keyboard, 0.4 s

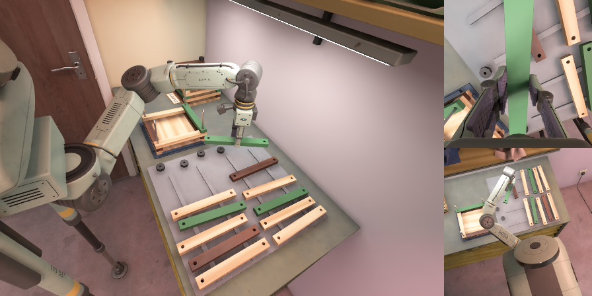R 105 495 569, 1 100 0, 1 0 -100, 29. Base. Camera 674, 7 69 72, 100 -10 0

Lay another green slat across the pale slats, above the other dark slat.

> a77 r35 w34 e14 x10
